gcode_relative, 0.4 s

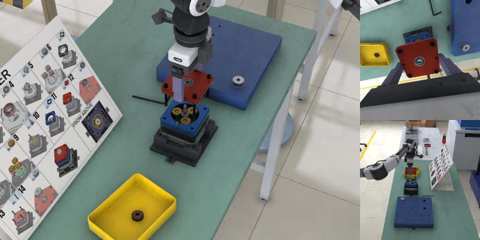R 700 248 194, 0 1 -100, 16 -99 -1, 90. Camera 203 979 1024, 39 -55 -73, -81 -59 1

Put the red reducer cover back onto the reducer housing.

G91 G1 X3.9 Y0.3 Z-22.8 A0.0 B0.0 C0.0 S79.7
